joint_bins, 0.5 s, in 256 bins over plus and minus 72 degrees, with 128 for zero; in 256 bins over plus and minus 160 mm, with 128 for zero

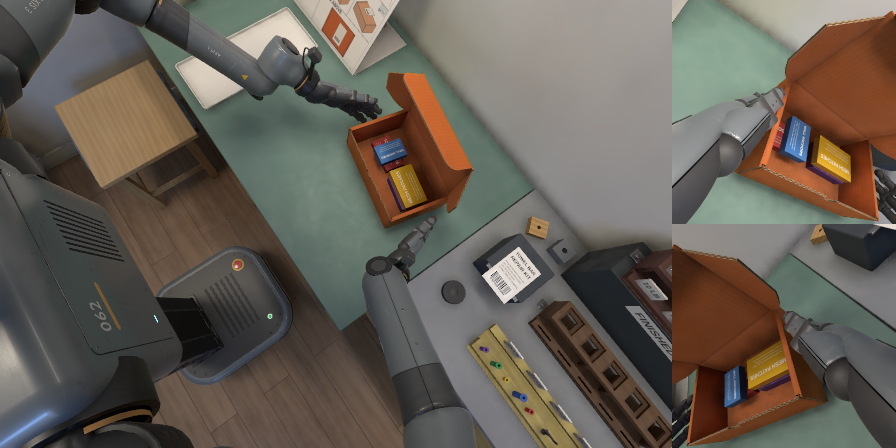R joints 81 66 -114 113 159 25 42, 565 -116 881, 28 91 -32, 77 -41 -49, 28, tips 57 103 74, 33 143 96, 6 153 102, -22 144 97. L joints 60 62 -99 88 22 15 154, 609 99 880, -11 -94 -32, -87 -7 49, 28, tips 58 -103 74, 33 -143 97, 6 -153 101, -22 -144 97. Torso joints 682. Base. Camera 317 -180 1595, 18 16 -97, 82 -56 6

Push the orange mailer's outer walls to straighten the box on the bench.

129 121 128 125 133 131 128 74 128 128 128 128 128 128 128 128 128 128 128 128 127 125 130 129 128 124 127 76 128 128 128 128 128 128 128 128 128 128 128 128 129 128 128 128
